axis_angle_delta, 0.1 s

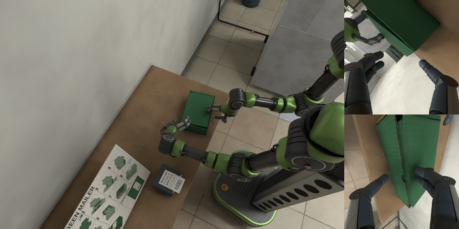R 447 -13 881, 62 18 -77, 74 21 64, 55, tips 0 -36 146, 12 36 147, -12 36 147. L 564 141 915, -2 -94 -34, 76 21 -62, 76, tips 0 47 146, 12 -46 147, -12 -46 147. Base. Camera 254 632 2043, 29 -38 -88, -81 -58 -1

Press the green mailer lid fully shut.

right position: 0.1 0.0 -1.4; rotation: 0.48 -0.82 -0.32 0.1; gripper: 5.6; thumb: 0.0 0.0 0.0; index: 0.0 0.0 0.0; middle: 0.0 0.0 0.0
left position: -0.1 0.0 0.0; gripper: 7.6; thumb: 0.0 0.0 0.0; index: 0.0 0.0 0.0; middle: 0.0 0.0 0.0
base: 0.0 0.0 0.0
